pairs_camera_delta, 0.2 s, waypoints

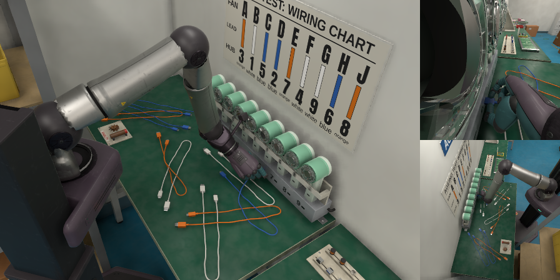R 172 107 1219, 52 43 74, 46 58 -67, 3, tips 15 34 106, 19 59 109, 6 46 63, -10 43 55, -22 42 50. Base. Camera 901, 1 -75 -66

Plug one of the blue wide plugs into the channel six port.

position x=+0 y=+0 z=+0 rotation rx=+0.0 ry=-0.1 rz=-0.1 grip=-3 thumb thumb_x=+4 thumb_y=+11 thumb_z=-6 index index_x=+2 index_y=-13 index_z=-8 middle middle_x=+0 middle_y=-1 middle_z=+2 ring ring_x=+0 ring_y=-1 ring_z=+2 little little_x=+0 little_y=-1 little_z=+1 | base forward=+0 left=+0 turn_left=+0.0
